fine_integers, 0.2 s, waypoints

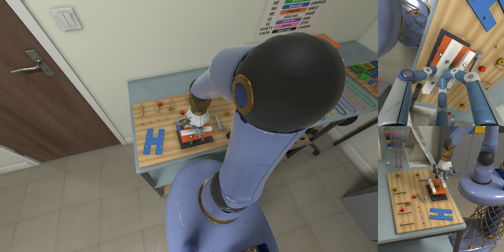R 352 4 136, 7 0 -100, 99 -8 7, 13, tips 0 -18 146, 8 9 143, -8 9 143. Base. Head -15 57. Camera 7 132 728, 52 -14 -84, -27 -96 0
35244,368,13646,22713,21018,819,1252,0,-1833,14586,752,938,14296,-803,948,14282,0,0,0,-2694,9986

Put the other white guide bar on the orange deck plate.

34945,35,13446,21966,21803,689,0,0,-808,14135,457,245,14016,-505,310,14000,8,-3,0,-2634,9980
